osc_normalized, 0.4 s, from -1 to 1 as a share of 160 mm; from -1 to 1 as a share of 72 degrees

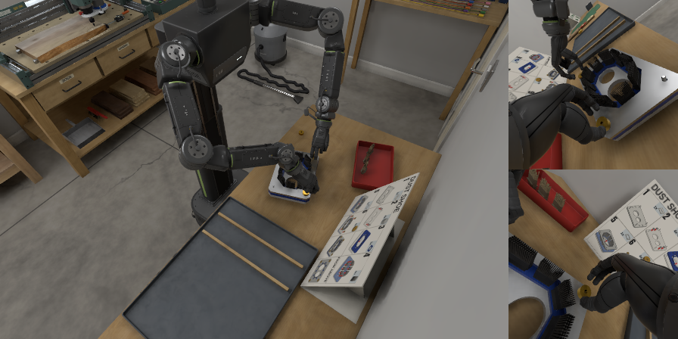R 551 -121 920, 0 -1 -100, 97 25 -1, 29, tips 12 18 105, 20 60 105, 5 61 106, -8 35 51, -18 33 47. L 489 55 920, 0 0 -100, -33 94 0, 27, tips 13 -20 104, 20 -60 105, 4 -60 105, -9 -35 48, -18 -34 44. Base. Camera 831 -752 1873, -40 48 -78, 80 59 -5

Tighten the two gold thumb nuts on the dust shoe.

[-0.003, -0.003, -0.007, 0.001, 0.006, 0.212, 0.27, 0.000, 0.000, 0.000, 0.000, 0.000, 0.000, 0.000, 0.000, 0.000, 0.000, 0.000, 0.010, -0.003, 0.000, 0.012, 0.000, 0.008, -0.003, 0.005, 0.002, 0.232, 0.30, 0.000, 0.000, 0.000, 0.000, 0.000, 0.000, 0.006, 0.001, 0.000, 0.001, -0.005, 0.021, 0.005, 0.002, 0.014, 0.000, 0.000, 0.000]
